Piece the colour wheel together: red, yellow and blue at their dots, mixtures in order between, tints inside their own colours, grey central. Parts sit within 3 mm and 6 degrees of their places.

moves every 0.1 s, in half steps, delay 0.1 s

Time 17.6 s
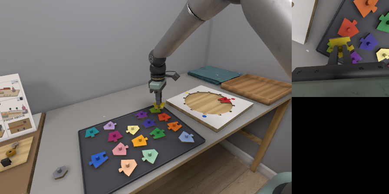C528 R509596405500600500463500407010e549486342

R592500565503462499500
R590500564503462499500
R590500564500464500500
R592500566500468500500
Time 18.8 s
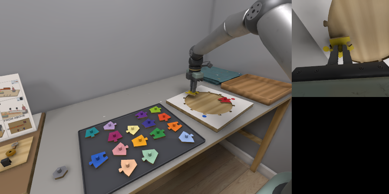C528 R562602441500600500524500403010e580505361

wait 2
R500500500
hold
R500502500
R500506500
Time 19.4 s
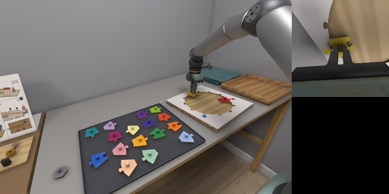C528 R562604442500600501524501403010e580506361

R500510500
R500514500
R500514500
R500512500
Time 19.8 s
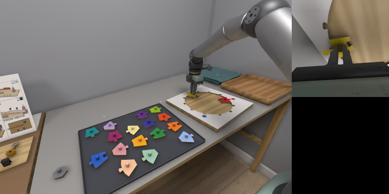C528 R562606442500600501524501403010e580507362

hold
R499502502499498502500
R499500502
R500500500
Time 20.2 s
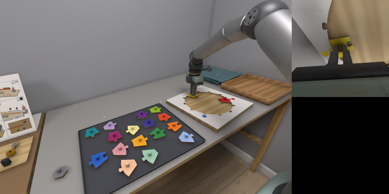C528 R562607442500600500524500403010e580508362

R500500500500500500521
hold
hold
hold
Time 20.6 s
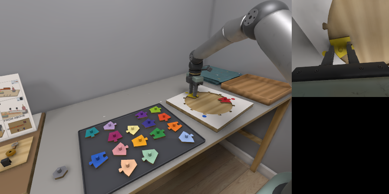C528 R562607442500600500524500403031e580509362

R500498500
R497484497
R490466492
R472454473502502501500
R450452453500504500500e488444467
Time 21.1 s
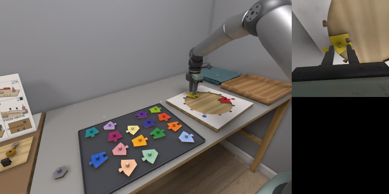C528 R561602440500600501524501403031e580506361

R434464440500506500500
R426484432500508500500
R423494429498508499500
R422498428498508499500
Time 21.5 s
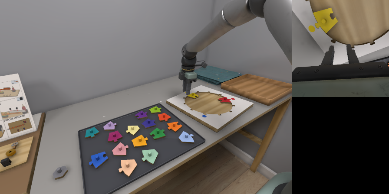C528 R546596427500600501519501402031e575494354

R422500428500510500500
R422500428500510500500
R422500428498510499500
R422500428498510499500
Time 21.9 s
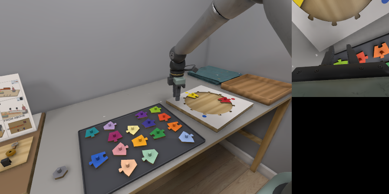C528 R528596411500600501512501401031e566486347

R422500428499512502500
R423500429499512502500
R423500429500512500500
R423498429500512500500
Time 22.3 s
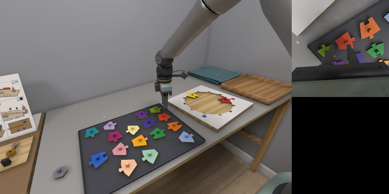C528 R511596395500600501503501400031e557482340

R422500428498512499500
R422500428498512499500
R422500428500512500500
R423500429499512502500
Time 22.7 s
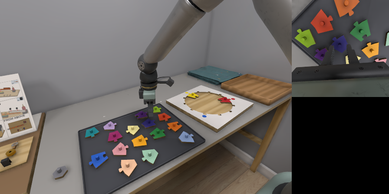C528 R494596380500600500494500400031e547480334

R423500429499510502500
R422500428500510500500
R422500428500510500500
R423502429498510499500
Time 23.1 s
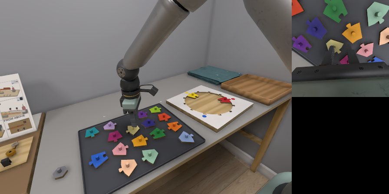C528 R477596364500600501485501401031e537479327

R423500429500510500500
R422500428500510500500
R422502428499508502500
R425508430499506502500
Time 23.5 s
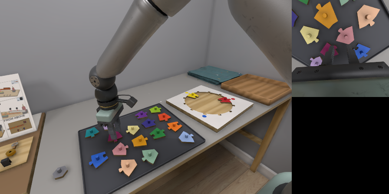C528 R459596348500600500478500403031e527481321

R433518437500506500500
R445528451
R465532470
R485528485
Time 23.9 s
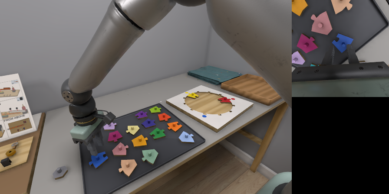C528 R446601336501600500475500403031e516487316

R495518496
hold
hold
R500500500500502500500
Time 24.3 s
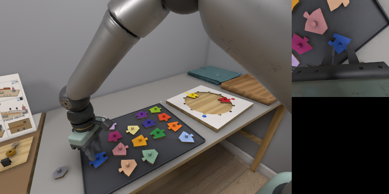C528 R445604335500600500475500403031e513489316

hold
hold
R502514501
R502526501500500500492
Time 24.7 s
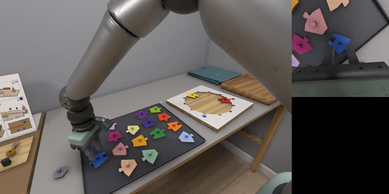C528 R445604335500600500474500404031e513489316

R500526500
R500518500
R500508500
hold
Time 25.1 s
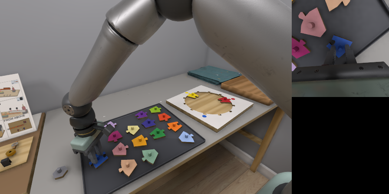C528 R445609335500600500474500404023e511492317

R500500500500500500476
hold
hold
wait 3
R502482501
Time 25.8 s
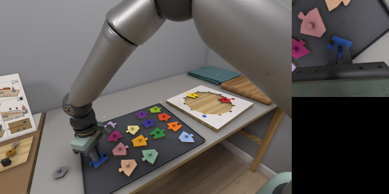C528 R445609335500600500474500404011e511492317

R508464506
R530448517500498500500
R556444528500496500500
R577456539500494500500
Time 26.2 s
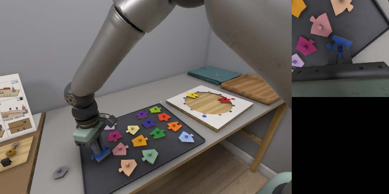C528 R449601337500600500475500403011e516487317

R587476545498492499500
R592492549498490499500
R594498550500488500500
R594500550500488500500
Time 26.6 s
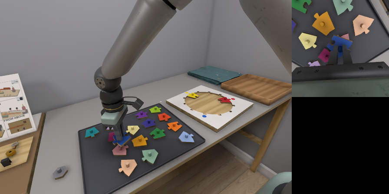C528 R469596347500600500481500402011e530478319

R594500550501488498500
R595500548501488498500
R595500548500486500500
R594500550500486500500
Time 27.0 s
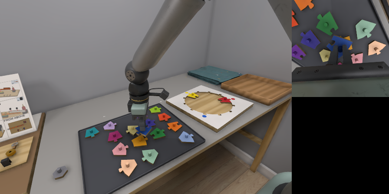C528 R490596358500600500491500400011e542474322

R594500550501486498500
R594500550501486498500
R595500548500486500500
R595500548500486500500
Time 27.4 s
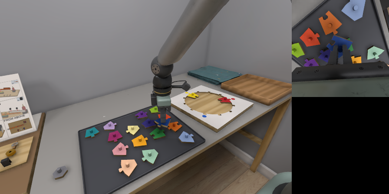C528 R511596369500600500502500400011e553471325

R594500550500486500500
R594500550501486498500e556502517
R594500550501488498500e554504516
R594500550500488500500e548506514
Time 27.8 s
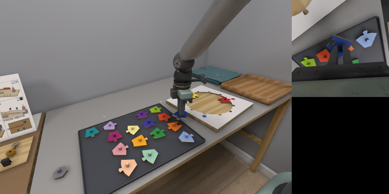C528 R532596380500600500513500401011e565471328

R594500550500488500500e546508515
R595502548500490500500
R592506549500492500500
R582516543501494498500
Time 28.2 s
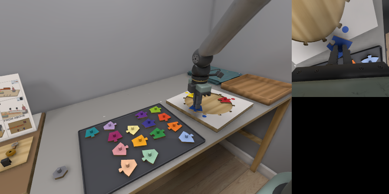C528 R553596391500600500521500402011e576473331

R568526535501494498500
R543530522
R520528510
R505518504
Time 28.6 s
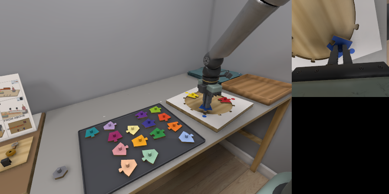C528 R565602397500600500524500403011e583477337

hold
hold
hold
R500502500
R500506500
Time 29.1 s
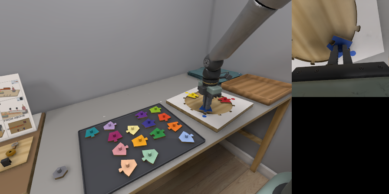C528 R565603397501600500524500403011e583478338

R500512500
R500514500
R500512500
R500510500
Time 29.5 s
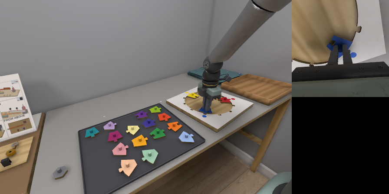C528 R565606397501600500524500403011e583479339

R498506499
hold
R500500500
hold
R500500500499500502521
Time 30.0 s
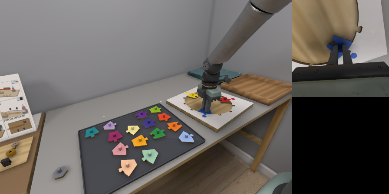C528 R565607397501600500524500403011e583480340

hold
R502500501500500500500
R500500500
R500498500
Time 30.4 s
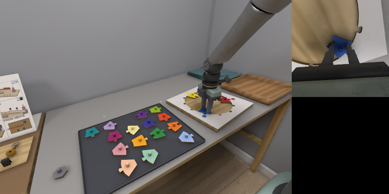C528 R565607397500600500524500403032e584480340

R496484498500502500500
R490468498500508500500
R467456497500526500500
R443456496500544500500
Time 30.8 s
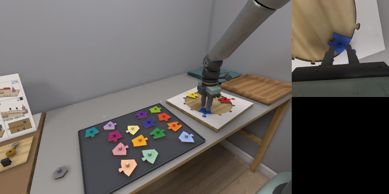C528 R564602397500600500519500402032e583478338

R435468495500558500500
R436482493500566500500
R440492494500568500500
R443496496500570500500
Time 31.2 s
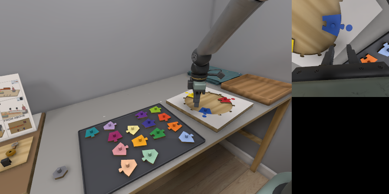C528 R550596396500600500474500403032e573475334

R448500496500570500500
R448500496500570500500
R450500496500568500500
R450500494500570500500
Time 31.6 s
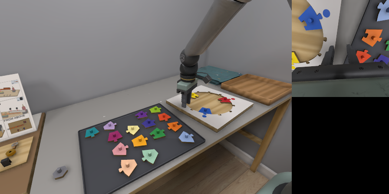C528 R538596395500600500429501430032e563475333

R448502494500570500500
R444502494500570500500
R441506495499568502500
R438510494500566500500
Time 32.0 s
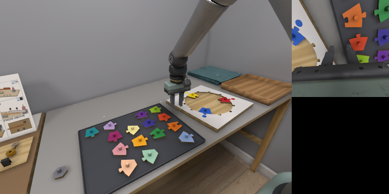C528 R526596394500600500403500476032e552476332

R437518495500560500500
R442526493500550500500
R464530498502530501500
R481528499502512501500
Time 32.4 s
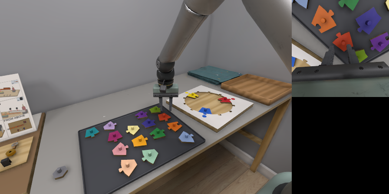C528 R513601392500600500401500517032e542480332

R494516500500504500500
hold
hold
hold
R500514500
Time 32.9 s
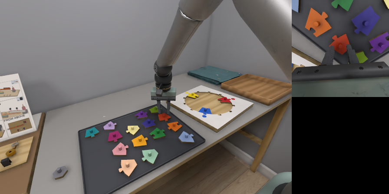C528 R512604392500600500402500520032e539482333

R502526501500500500492
R501526503
R500518500
R500510500
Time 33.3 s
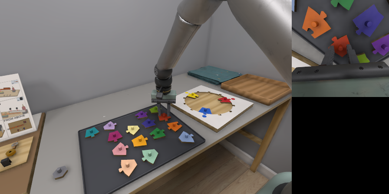C528 R512608393500600500402501520032e538484335

hold
R500500500
R500500500500500500476
hold
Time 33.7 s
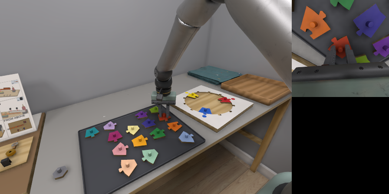C528 R512609393500600500402500520024e538485335

hold
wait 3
R502484501
R507464503500498500500
R529448514500490500500
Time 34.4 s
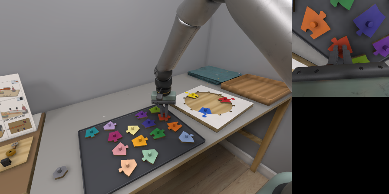C528 R512608393500600500402500520010e538484335

R552444526500480500500
R572458536500468500500
R583476541500456500500
R590490544500448500500
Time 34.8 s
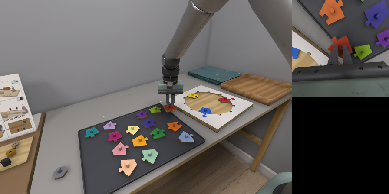C528 R522597398500600501400500505010e547479333

R594496546500442500500
R594500546500438500500
R591502547500436500500
R592500545500432500500
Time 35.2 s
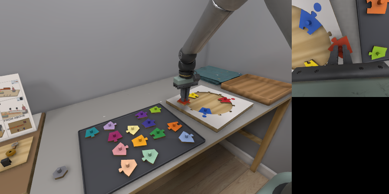C528 R543596408500600500407500463010e560480339

R591500547501430498500
R591500547501432498500
R591500547500432500500
R594500546500436500500
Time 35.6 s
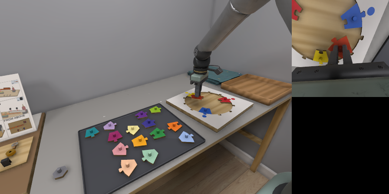C528 R563596418500600500438501422010e574484345

R592502545502440501500
R592504545502444501500
R590508544500450500500
R579518539501462498500
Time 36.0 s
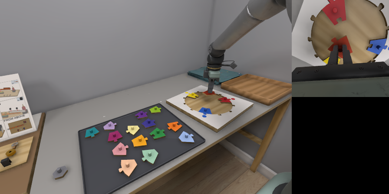C528 R583596427500600500480500402010e588491350

R562526532501472498500
R539530521500484500500
R518528510502494501500
R506516502
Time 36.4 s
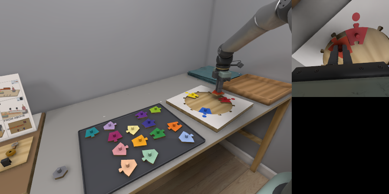C528 R597601434500600500502500400010e596500355

hold
R500500500500500500500
hold
hold
R500504500
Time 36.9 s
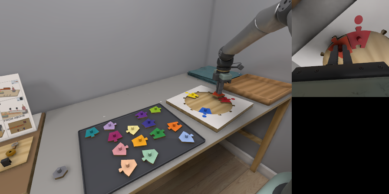C528 R598603435500600501503501400010e597501355

R500508500
R500512500
R500512500
R500512500
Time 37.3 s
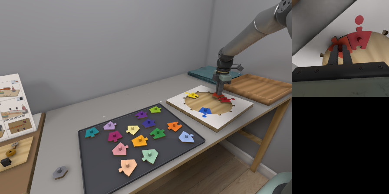C528 R598605435500600501502501400010e597501355

R500512500500498500500
hold
hold
hold
R500500500500500500521
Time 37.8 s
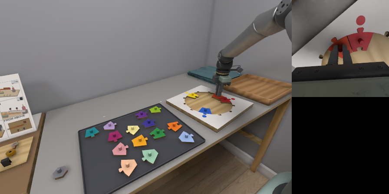C528 R598607435500600501503501400010e597503356

hold
hold
hold
R501492498
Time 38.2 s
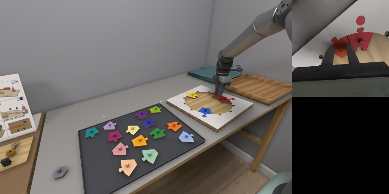C528 R598607435500600501503501400031e597503356

R497476497
R482460486
R459452468
R439458453
